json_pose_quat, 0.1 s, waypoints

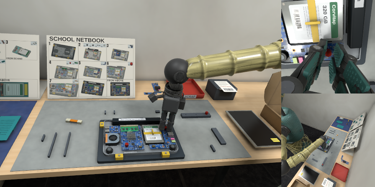R 629 -156 49, 0 0 -100, 83 -55 0, 16. Camera 135 186 540, 78 -35 -52, -36 -93 8
{"arm": {"position": [0.629, -0.156, 0.049], "rotation": [0.001, -0.881, -0.473, -0.002], "gripper": 0.016}}

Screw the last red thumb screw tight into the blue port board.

{"arm": {"position": [0.631, -0.162, 0.077], "rotation": [0.000, -0.878, -0.479, -0.003], "gripper": 0.015}}
